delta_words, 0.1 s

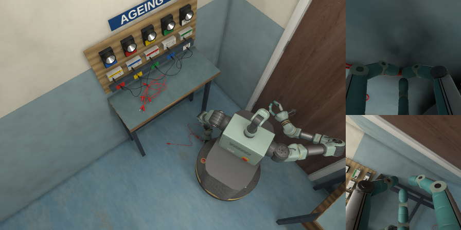R 705 1591 886, -32 0 95, 0 100 0, 22, tips 0 -19 146, 16 9 146, -16 9 146. L 250 2278 862, -4 100 -5, 100 4 1, 12, tips 0 6 133, 15 -9 133, -16 -9 133. Base. Camera 2298, -3 89 45, 100 3 0

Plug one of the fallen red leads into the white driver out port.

R right 0 open 1t500500500i500500500m500500500 L right 3 up 10 away 3 tipnear 3 tipleft 2 close 7t500498499i496503499m504502499 B500500500
